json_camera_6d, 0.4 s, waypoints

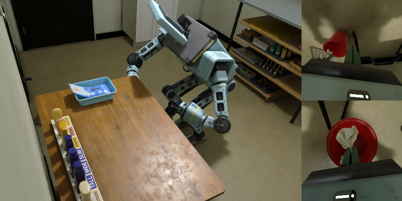R -188 174 1868, -30 91 29, -83 -39 39, 3. L 74 170 1703, -37 72 58, -3 62 -78, 1. Base. Camera 1598, 7 -78 -62
{"right": {"position": [-0.188, 0.174, 1.868], "rotation": [-0.468, 0.123, -0.875, -0.833, -0.392, 0.390], "gripper": 0.003}, "left": {"position": [0.074, 0.170, 1.703], "rotation": [0.927, 0.313, 0.209, -0.032, 0.620, -0.784], "gripper": 0.001}, "base": [0.000, 0.000, 0.000]}

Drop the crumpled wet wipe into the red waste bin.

{"right": {"position": [-0.198, 0.179, 1.860], "rotation": [-0.467, 0.122, -0.876, -0.834, -0.390, 0.391], "gripper": 0.046}, "left": {"position": [0.048, 0.195, 1.763], "rotation": [0.902, 0.356, 0.246, -0.033, 0.623, -0.781], "gripper": 0.000}, "base": [0.000, 0.000, 0.000]}
